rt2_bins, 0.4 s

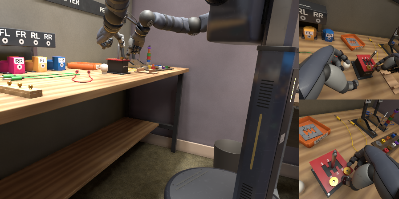R 541 165 840, 20 28 -94, 81 -58 0, 15, tips 15 26 124, 16 68 125, 6 44 72, -10 41 64, -22 40 58. L 443 305 893, 33 -75 -57, -91 -41 0, 30, tips 15 -16 124, 15 -78 125, 6 -43 74, -10 -40 66, -21 -39 60. Base. Camera -369 846 882, 71 -67 -22, -67 -74 7

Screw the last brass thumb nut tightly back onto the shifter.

0 129 127 129 127 128 185 215 128 128 128 128 128 128 128 128 130 128 127 129 129 128 129 128 127 128 128 128 128 176 128 128 128 128 128 128 128 128 128 128 128 128 128 128 128 128 128 128
